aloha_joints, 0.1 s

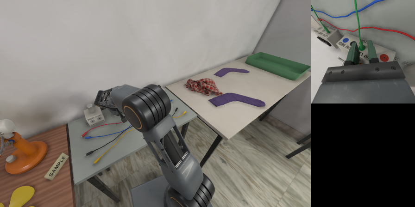R joints -26 30 93 -41 60 29, 558 121 67, 30 -49 -82, -23 79 -56, 24. Torso joints 336. Base. Camera 18 137 589, 68 -26 -68, -36 -93 0
[-0.450, 0.520, 1.626, -0.720, 1.053, 0.504, 0.25, 0.336, 0.000, 0.000, 0.000]

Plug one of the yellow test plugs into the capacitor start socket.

[-0.411, 0.362, 1.763, -0.532, 0.827, 0.251, 0.25, 0.336, 0.000, 0.000, 0.000]
